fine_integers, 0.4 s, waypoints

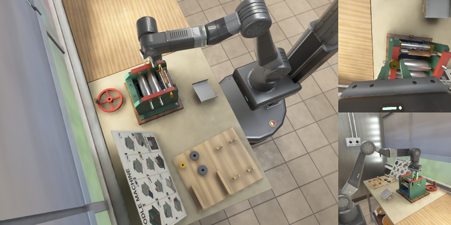R 620 -194 207, 1 0 -100, -18 98 0, 29. Base. Camera 729 362 1144, -9 -30 -95, -93 37 -3
62004,-19387,20681,-2868,31175,-48,2874,0,0,0

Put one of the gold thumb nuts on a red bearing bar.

62008,-19269,20627,-1792,31304,-70,4374,-2,2,1
